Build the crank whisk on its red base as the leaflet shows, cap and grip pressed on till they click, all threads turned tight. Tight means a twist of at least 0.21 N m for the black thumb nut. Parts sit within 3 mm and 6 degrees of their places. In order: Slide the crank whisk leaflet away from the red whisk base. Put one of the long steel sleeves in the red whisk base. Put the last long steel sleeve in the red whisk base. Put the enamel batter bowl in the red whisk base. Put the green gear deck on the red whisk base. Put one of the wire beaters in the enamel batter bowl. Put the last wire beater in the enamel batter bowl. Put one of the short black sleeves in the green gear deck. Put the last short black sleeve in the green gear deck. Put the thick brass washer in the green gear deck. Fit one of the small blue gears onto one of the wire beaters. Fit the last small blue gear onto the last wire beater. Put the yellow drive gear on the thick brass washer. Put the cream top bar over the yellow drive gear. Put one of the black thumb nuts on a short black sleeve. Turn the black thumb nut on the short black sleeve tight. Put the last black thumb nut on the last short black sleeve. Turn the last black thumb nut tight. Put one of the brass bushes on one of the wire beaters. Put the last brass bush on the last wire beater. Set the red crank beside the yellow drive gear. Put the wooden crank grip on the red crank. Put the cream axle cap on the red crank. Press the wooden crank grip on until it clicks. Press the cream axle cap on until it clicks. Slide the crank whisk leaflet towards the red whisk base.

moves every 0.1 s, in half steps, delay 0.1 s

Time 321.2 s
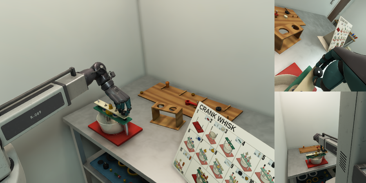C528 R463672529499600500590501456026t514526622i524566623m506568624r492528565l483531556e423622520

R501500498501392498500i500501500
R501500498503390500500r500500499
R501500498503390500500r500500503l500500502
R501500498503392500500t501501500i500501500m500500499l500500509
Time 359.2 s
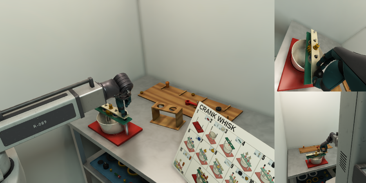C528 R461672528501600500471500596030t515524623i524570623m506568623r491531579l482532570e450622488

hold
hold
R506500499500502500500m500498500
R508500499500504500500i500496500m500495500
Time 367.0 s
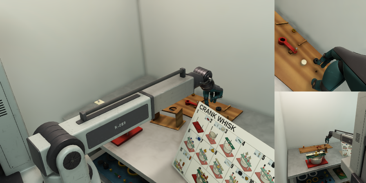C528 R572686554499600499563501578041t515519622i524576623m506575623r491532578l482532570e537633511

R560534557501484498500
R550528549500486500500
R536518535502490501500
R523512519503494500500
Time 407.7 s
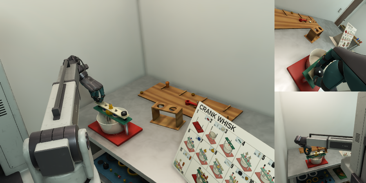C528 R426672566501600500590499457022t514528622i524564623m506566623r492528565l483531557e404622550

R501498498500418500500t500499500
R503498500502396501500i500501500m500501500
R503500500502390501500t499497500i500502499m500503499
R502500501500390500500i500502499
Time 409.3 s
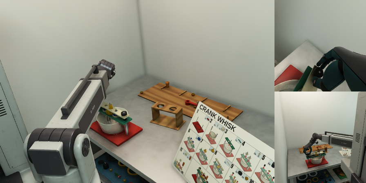C528 R425672565501600500424501565030t515524622i523570623m507570623r492531577l481532570e445622525

hold
hold
hold
R506500499500502500500t500499500i501498500m500497500
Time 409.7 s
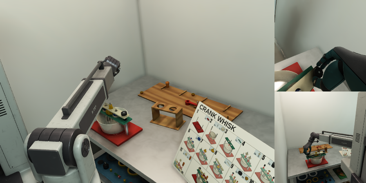C528 R425672566500600500408500540030t515525622i523570623m507570623r492531578l482532570e449622533

R504498498500504500500i501496500m500495500
R503498500500506500500
R503500500500512500500i500496500m500495500
R503500500500546500500i500496500m500501500
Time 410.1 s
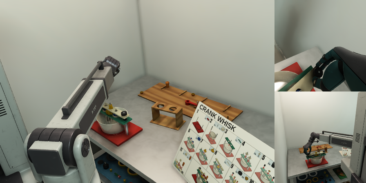C528 R425672566500600500410500543027t515524622i524566623m507566623r492531578l482532570e449622532

R503500500500584500500i500496500m500501500
R503500500500602500500t500502500i499500500m500498499
R503500500500606500500t501507498i499498499m499494498r500500498l500500499
R504498501503608500500t501513497i499495499m499492498r500499496l501499497
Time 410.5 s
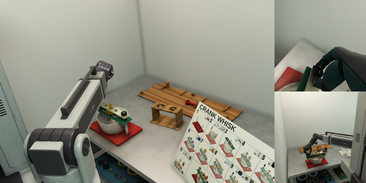C528 R425673566500600499450501587025t515525622i524564623m507566623r492531578l482532570e442622521

R504498501503608500500t501514496i499494498m499491497l502499496
R504498501501608498500m500491497r500499496
R504498501501606498500t501513496i499493498m500490496r500499496l502500496
R504498501501606498500r500499496l501499496
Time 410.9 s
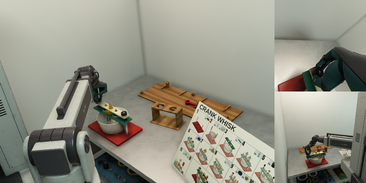C528 R425673566499600499526501597021t516528621i524563622m506565623r492530574l483531566e426622513

R504498501500608497500m499490497r500499496l501499496
R506498499500608497500i499494499r500499496l501499496
R506496499500608497500r500499496l501500497
R504498498500608497500t500513496r500499496
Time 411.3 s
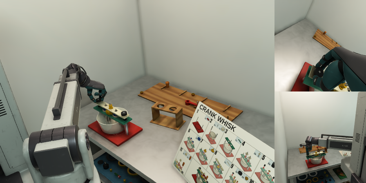C528 R426673566499600501586500550021t516528621i524563623m506565623r492529570l484530561e410622522

R503498500498608499500r500499496l500501498
R504498498497606500500
R504498498497600500500
R503496500498564499500m500490496r499500497l500501499
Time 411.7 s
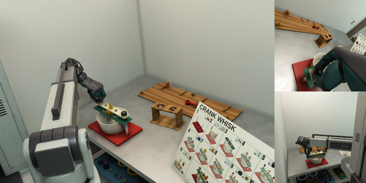C528 R426673566500600501597500475021t515528621i524562623m506565623r492528566l483531558e403622541

hold
hold
R501498498499500502500
Rr500501498
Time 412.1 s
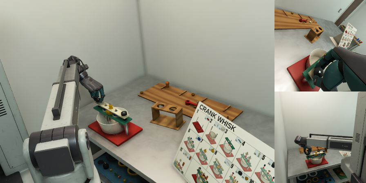C528 R426673566501600501590499457021t515528621i524562623m506565624r492528565l483531557e404622549

Rt501510497i499496499m500492497r500501499
Rt500503499i500499500m500497499r500500499
R501498498500494500500t500499500i500501500m500501500r500499500
R503498500500458500500
R502498501502418501500t500499500i500501500m500501500
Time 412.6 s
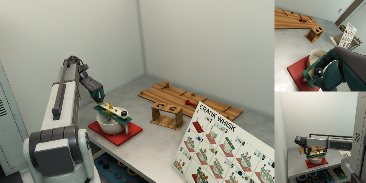C528 R426673566501600500591499458023t515527621i524563623m507566624r492528564l483531557e404622549

R503498500502396501500t499499500
R503498500500390500500t499498500i500502500m500502500
R503500500500390500500t499498500
R501500498502390501500
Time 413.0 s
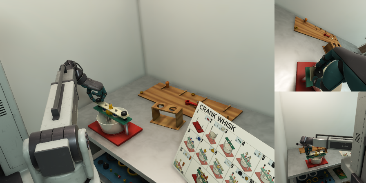C528 R426672566500600500597500525026t515525621i524565623m507568624r492528565l483531557e405622531

R501500498502392501500t500500501i500503500m500503499r500500503l500500502
R503498497503392500500t500501500m500502499r499502507l500499506
R504498498503390500500m500501499l500500510
R504498498503390503500t500501500i500501500r500501505l500500506
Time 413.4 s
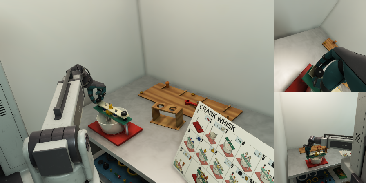C528 R425673566500600499550501586030t515524622i524568623m507570623r492528568l483531559e418622515

R504498498503392503500i500501500r500501503l500500505
R504498498502392501500r500501503l500500504
R504498498500392503500r500501503l500500504
R504498501500390503500r500501503
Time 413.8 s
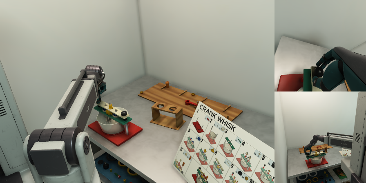C528 R425673566501600499473501596030t515525622i524569623m507570623r492530574l482531566e435622515

R504498501500390503500r500501502l500501502
R506498499500398503500l500501502
R506498499500436503500
R506498499500476503500l500501502
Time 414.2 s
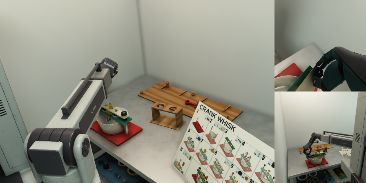C528 R425672566501600500413501550030t515525622i524570623m507570623r492531577l482531569e447622530

hold
R503500500
hold
hold
R503500500500502500500t500504500i500497500m500497500
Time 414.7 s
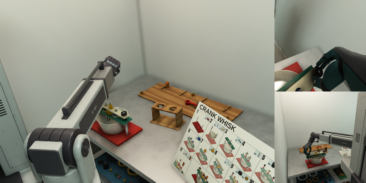C528 R426672566500600500409500541030t515525622i524570623m507570623r492531578l482532570e449622533

R503500500500504500500t500505500i500495500m500495500
R503500500500504500500t500505500
R503498500500512500500t500499500i500495500m500495500
R500500500500548500500i500495500m499500500
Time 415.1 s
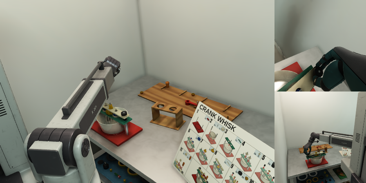C528 R426673566500600500409500542024t515527622i524566623m507567623r492531578l482532570e449622532

R500500500500584500500t501506498i499498499m500498499l501500500
R503500500500602500500t502514496i499498499m500496498r500499497l501500498
R504500501500606500500t503519494i498496498m500493497r500499496l502499496
R504498501501606498500i499494498r500499496
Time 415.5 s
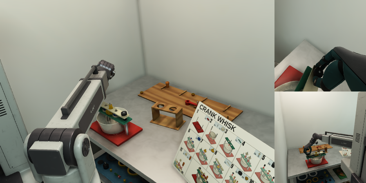C528 R425673566500600499442501582023t514527622i524564623m506566623r492531578l482532570e442622521

R502498501501608498500t502516495i499493498r500499496l502499496
R502498501503608500500m499493498r500499496l501499496
R503498503503606500500r500499496
R504498501501608498500r500499496l501499496
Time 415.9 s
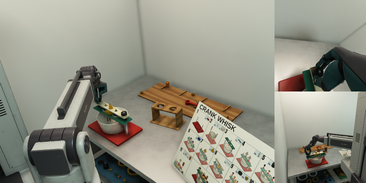C528 R425673566499600499516501599022t514528622i524564622m506566622r492530573l483530565e426623513

R506498502500608497500t503516496r500499496l501500496
R506498502500608497500
R504498501500608497500r500499496
R504498501498608499500r500499496l500501498
